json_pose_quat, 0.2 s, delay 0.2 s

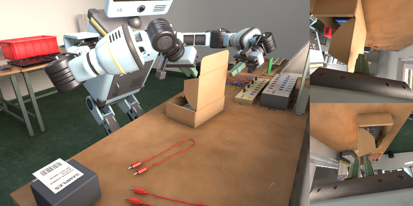R 557 -110 238, -1 73 -69, -99 -12 -11, 17. L 603 121 191, -27 -83 -49, 95 -33 2, 0. Base. Camera 978 -711 445, -65 64 -40, 71 70 -5
{"right": {"position": [0.557, -0.110, 0.238], "rotation": [0.299, -0.701, 0.593, 0.260], "gripper": 0.017}, "left": {"position": [0.603, 0.121, 0.191], "rotation": [0.300, 0.706, 0.497, -0.405], "gripper": 0.000}, "base": [0.000, 0.000, 0.000]}

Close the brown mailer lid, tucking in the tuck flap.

{"right": {"position": [0.561, -0.109, 0.300], "rotation": [0.222, -0.775, 0.570, 0.159], "gripper": 0.005}, "left": {"position": [0.603, 0.046, 0.197], "rotation": [0.217, 0.788, 0.424, -0.390]}}
